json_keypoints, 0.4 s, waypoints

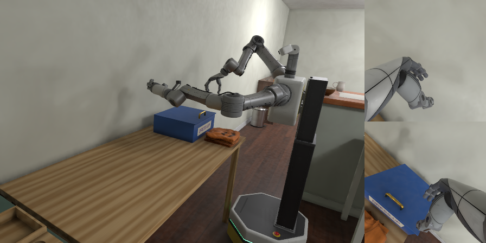R 554 5 1102, 0 0 -100, 99 14 0, 65, tips 12 10 134, 25 91 135, 6 91 135, -11 92 131. L 760 427 1179, 56 -82 10, -81 -57 -14, 57, tips 13 -14 134, 25 -87 135, 6 -87 135, -11 -88 131. Base. Camera -85 1692 1426, 44 -84 -31, -87 -48 7
{"right": {"points": [554.1, 5.0, 1222.4, 512.0, -1.3, 1102.5, 596.0, 10.8, 1102.4], "thumb": [11.9, 10.0, 134.0], "index": [24.9, 91.0, 135.1], "middle": [6.5, 91.2, 135.0], "ring": [-11.1, 91.6, 131.1]}, "left": {"points": [693.3, 525.7, 1167.6, 729.1, 405.1, 1174.0, 791.5, 448.7, 1184.5], "thumb": [12.6, -14.0, 133.8], "index": [25.3, -87.2, 135.2], "middle": [6.3, -87.0, 134.9], "ring": [-11.3, -88.3, 130.9]}, "base": [0.0, 0.0, 0.000]}

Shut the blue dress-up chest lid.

{"done": true}
